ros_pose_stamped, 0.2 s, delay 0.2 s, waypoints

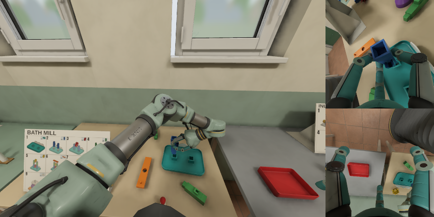R 348 -291 305, 0 0 -100, 0 100 0, 142, tips 0 -82 147, 71 41 147, -71 41 147. L 506 183 132, -24 74 -63, 97 23 -10, 17, tips 0 37 146, 6 -3 146, -5 -3 146. Base. Head 28 30. Camera 106 40 608, 77 41 -50, 47 -88 0
right_pose: {position: {x: 0.3477, y: -0.2905, z: 0.3046}, orientation: {x: 0.000, y: -1.000, z: -0.001, w: 0.001}}
right_gripper: {position: 0.1421}
right_thumb: {thumb_x: 0.0000, thumb_y: -0.0818, thumb_z: 0.1467}
right_index: {index_x: 0.0707, index_y: 0.0408, index_z: 0.1467}
right_middle: {middle_x: -0.0707, middle_y: 0.0408, middle_z: 0.1467}
left_pose: {position: {x: 0.5064, y: 0.1832, z: 0.1316}, orientation: {x: -0.579, y: -0.694, z: -0.228, w: 0.363}}
left_gripper: {position: 0.0168}
left_thumb: {thumb_x: 0.0000, thumb_y: 0.0371, thumb_z: 0.1461}
left_index: {index_x: 0.0055, index_y: -0.0033, index_z: 0.1455}
left_middle: {middle_x: -0.0049, middle_y: -0.0030, middle_z: 0.1460}
base: {forward: 0.0000, left: 0.0000, turn_left: 0.000}
head: {pan: 0.488, tilt: 0.518}

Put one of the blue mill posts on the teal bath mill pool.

right_pose: {position: {x: 0.3479, y: -0.2897, z: 0.3049}, orientation: {x: 0.000, y: -1.000, z: 0.000, w: 0.000}}
left_pose: {position: {x: 0.5058, y: 0.1716, z: 0.1176}, orientation: {x: -0.536, y: -0.724, z: -0.254, w: 0.351}}
left_gripper: {position: 0.0229}
left_thumb: {thumb_x: 0.0000, thumb_y: 0.0161, thumb_z: 0.1388}
left_index: {index_x: -0.0175, index_y: 0.0098, index_z: 0.1268}
left_middle: {middle_x: 0.0193, middle_y: 0.0114, middle_z: 0.1260}
base: {forward: 0.0004, left: -0.0005, turn_left: 0.000}
head: {pan: 0.487, tilt: 0.518}
